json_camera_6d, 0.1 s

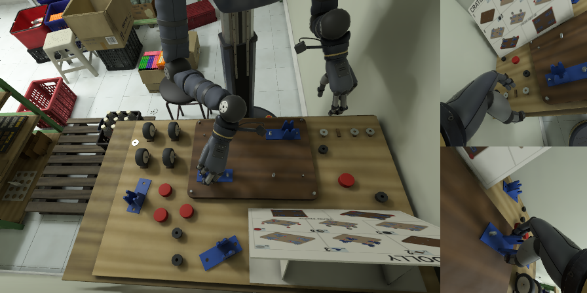R -33 82 699, -35 46 81, -11 84 -53, 39, tips 13 17 126, 22 70 127, 3 71 128, -9 33 67, -19 34 61. L 339 -141 711, 11 48 87, -27 -83 49, 63, tips 15 -8 124, 21 -85 125, 4 -86 125, -9 -33 67, -20 -34 61. Camera 1548, -11 -50 -86
{"right": {"position": [-0.033, 0.082, 0.699], "rotation": [0.928, 0.278, 0.247, -0.111, 0.841, -0.530], "gripper": 0.039, "thumb": [0.013, 0.017, 0.126], "index": [0.022, 0.070, 0.127], "middle": [0.003, 0.071, 0.128], "ring": [-0.009, 0.033, 0.067], "little": [-0.019, 0.034, 0.061]}, "left": {"position": [0.339, -0.141, 0.711], "rotation": [-0.956, 0.290, -0.041, -0.272, -0.828, 0.490], "gripper": 0.063, "thumb": [0.015, -0.008, 0.124], "index": [0.021, -0.085, 0.125], "middle": [0.004, -0.086, 0.125], "ring": [-0.009, -0.033, 0.067], "little": [-0.020, -0.034, 0.061]}}

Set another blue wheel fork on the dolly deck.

{"right": {"position": [-0.033, 0.082, 0.700], "rotation": [0.928, 0.277, 0.248, -0.110, 0.842, -0.528], "gripper": 0.081, "thumb": [0.023, -0.006, 0.123], "index": [0.022, 0.093, 0.127], "middle": [0.004, 0.091, 0.129], "ring": [-0.009, 0.033, 0.067], "little": [-0.019, 0.034, 0.061]}, "left": {"position": [0.339, -0.141, 0.711], "rotation": [-0.956, 0.291, -0.041, -0.273, -0.828, 0.490], "gripper": 0.063, "thumb": [0.015, -0.007, 0.125], "index": [0.021, -0.086, 0.125], "middle": [0.004, -0.086, 0.125], "ring": [-0.009, -0.033, 0.067], "little": [-0.019, -0.034, 0.061]}}
